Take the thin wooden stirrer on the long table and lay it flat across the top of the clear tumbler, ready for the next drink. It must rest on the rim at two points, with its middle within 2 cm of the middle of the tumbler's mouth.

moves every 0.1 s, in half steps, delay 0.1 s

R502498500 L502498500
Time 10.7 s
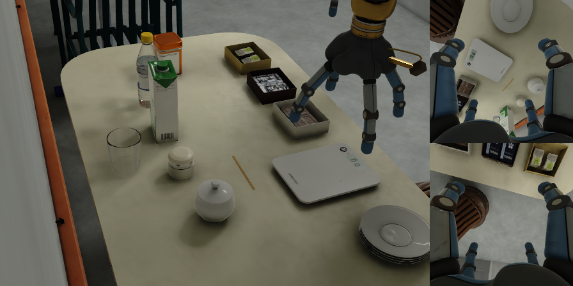C536 R592649630498600499518501598195t500390679i609500679m500609679r391500679e681586688 L575653482499600501515501401196t500610679i610500679m500390679r390500679e636596566

Li503500499r497500499
Li513500495r487500495
Li523500489r477500489
R504500501 L504498501i529500483r471500483
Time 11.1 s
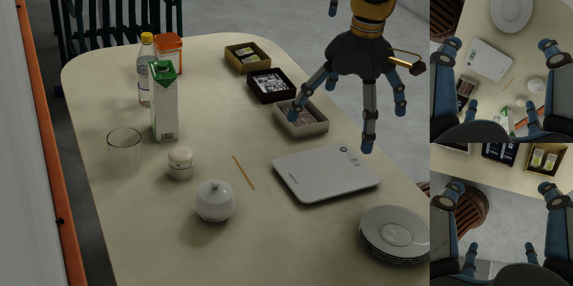C536 R592649630499600499518501598195t500390679i609500679m500609679r391500679e680586688 L575653482499600501515501401196t500610679i619500676m500390679r381500676e635596566

Li522500484r478500484
Li511500491r489500491
R502498500 Li505500496r495500496
Li503500497r497500497
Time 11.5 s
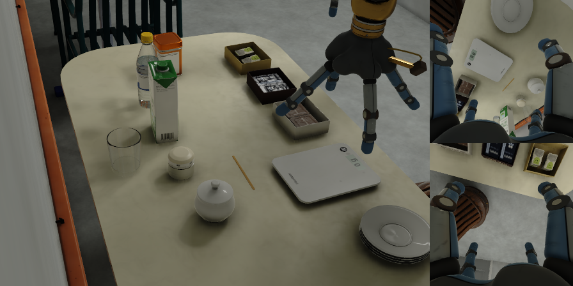C536 R592650630499600499518501598195t500390679i609500679m500609679r391500679e681586688 L575653482499600501515501401196t500610679i641500662m500390679r359500662e636596566

Li505500496r495500496
R502502502 L502502500
R504512501e498512500 L502512500e498514500
R504526499e496528501 L502526502e498530500
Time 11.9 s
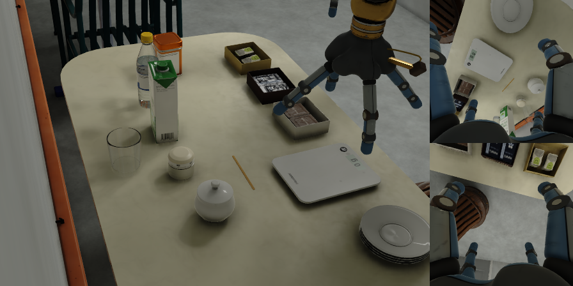C536 R592650630499600499518501598195t500390679i609500679m500609679r391500679e681586688 L575653482499600501515501401196t500610679i645500658m500390679r355500658e636596566

R502540500e498540498 L502540502e498540502
R500548502e499542496 L502548500e500542500
R502548500e500542498 L502548500e502542500
R504544499e498540498 L502544502e502542500
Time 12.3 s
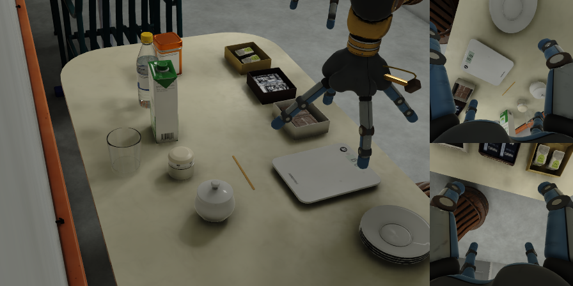C536 R592660630499600499518501598195t500390679i609500679m500609679r391500679e681594687 L575663482499600501515501401196t500610679i646500658m500390679r354500658e636604566

R504540501e498540500 L504538501e500540500
R502538502e498540500 L504536499e498540500
R502536502e496538501 L502536500e496540501
R502538500e496540501 L502538502e498540500
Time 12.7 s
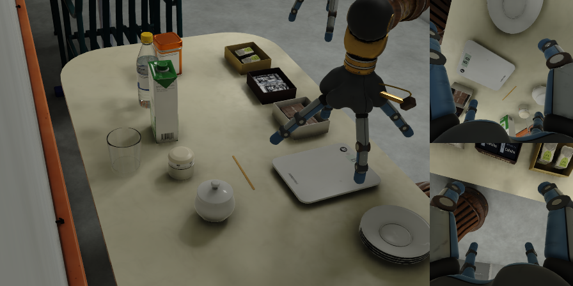C536 R592669630499600499518501598195t500390679i609500679m500609679r391500679e681604687 L575672482499600501515501401196t500610679i646500658m500390679r354500658e636613565

R502540500e498540498 L502540502e498540502
R502540500e498540498 L502538500e498540500
R502538502e498538500 L502538500e498540500
R504532501e496536503 L504532499e496538501
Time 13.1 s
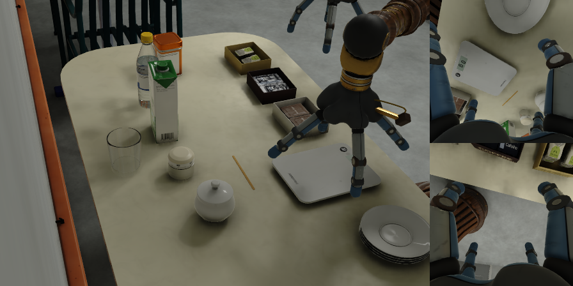C536 R592678630499600499518501598195t500390679i609500679m500609679r391500679e681613687 L575681482499600501515501401196t500610679i646500658m500390679r354500658e636622566

R504520499e494530503 L502520502e494532503
R502508500 L502506502
hold
hold
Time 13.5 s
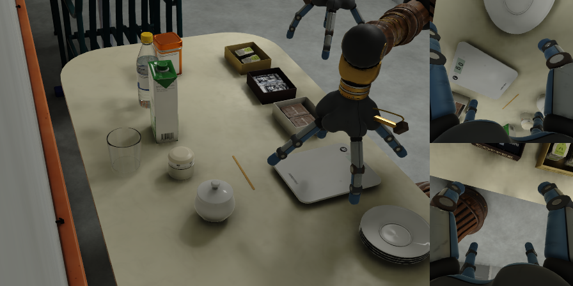C536 R592682630499600499518501598195t500390679i609500679m500609679r391500679e680619688 L575685482499600501515501401196t500610679i646500658m500390679r354500658e636629566

hold
hold
L488502504499506504500t500496500m500504500
L475504508497514507500t500491500m500509500
L469502511494522511500t500488500m500512500
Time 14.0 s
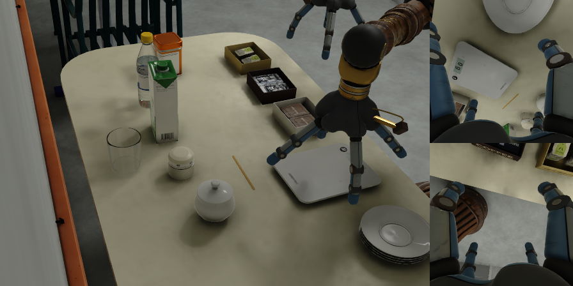C536 R592682630499600499518501598195t500390679i609500679m500609679r391500679e680619688 L574686483497600501514501401196t500608679i646500658m500392679r354500658e636629566

L467498511490526518500t500490500m500511500
L469494511489526522500t500493500m500511500e538512511
L473494510487528524500t500495500m500511500e540512512
L473494510487528522500t500495500m500511500e546516507
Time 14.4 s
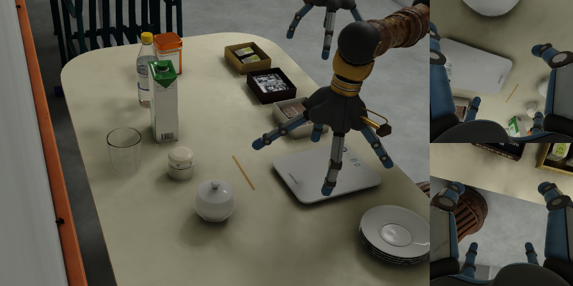C536 R592682630499600499518501598195t500390679i609500679m500609679r391500679e680619688 L566686485486599496495495400169t500595679i646500658m500407679r354500658e642631566

L475494510487526522500t500494500m500511500e550520497
L475494508485528520500t500493500m500511500e567532476
L475494508485528518500t500492500m500512500e573534461
L475494508484528516500t500492500m500512500e571534449
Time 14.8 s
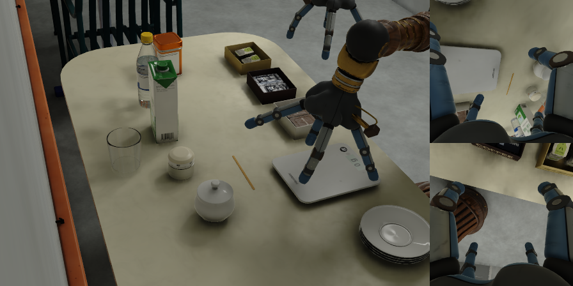C536 R592682630499600499518501598195t500390679i609500679m500609679r391500679e680619688 L559684487469595491475482405147t500587679i646500658m500421679r354500658e655637565

L475494508484530516500t500492500m500512500e561530448
L471496510484532513500t500492500m500512500e551528438
L469496511485532508500t500492500m500512500e537522434
L469496509486532502500t500492500m500512500
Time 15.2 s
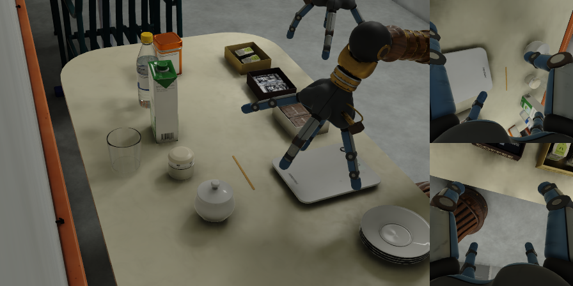C536 R592682630499600499518501598195t500390679i609500679m500609679r391500679e680619688 L552683489456589487457467416121t500576679i646500658m500435679r354500658e668643553

L469496507486532500500t500489500m500512500
L477498505490524498500t500488500m500513499
L488500504495514497500t500488499m500513493
L494500501498508498500t500487500m500512489e508506428
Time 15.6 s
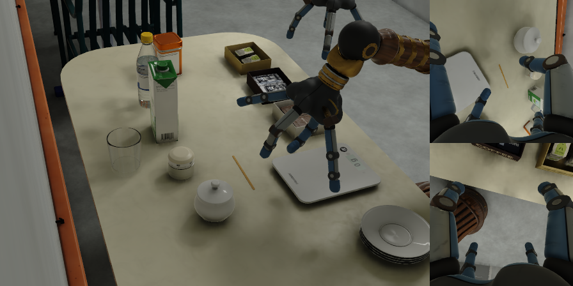C536 R592682630499600499518501598195t500390679i609500679m500609679r391500679e680619688 L545683491454588488440459431093t500563679i646500658m500450679r354500658e671647537

L492498503500508498500t500488500m500511486
L495500505499508496500t500488497m500511491
L500504500497508496500t500487490m500511495
L496500503499510496500t500489488m500510498
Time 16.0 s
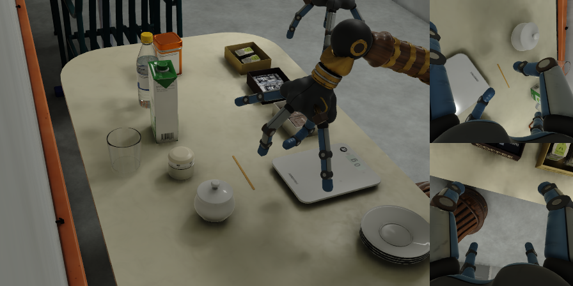C536 R592682630499600499518501598195t500390679i609500679m500609679r391500679e680619688 L543683491456589489435460436061t500547678i646500658m500466664r354500658e674647515

L493500505499512494500t500489488m500506499
L486502504497514490500t500490493m500505500e474478405
L482504503498516488500t500492497
L480506503498520484500t500495499
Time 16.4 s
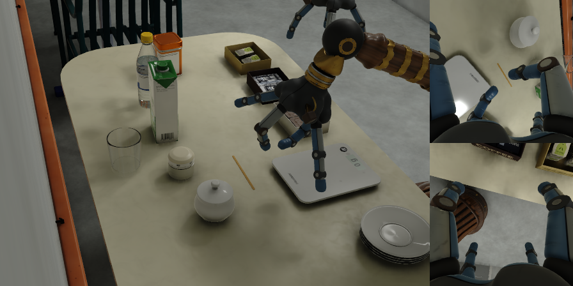C536 R592682630499600499518501598195t500390679i609500679m500609679r391500679e680619688 L541684492460591490427462443036t500531663i646500658m500476663r354500658e671644498

L477512505499522480500t500496500
L475516508500524476500t500496500
L475522508502524471500t500499500
L479528505504520471500t500497498i498500502m500505497r502500502e405442445
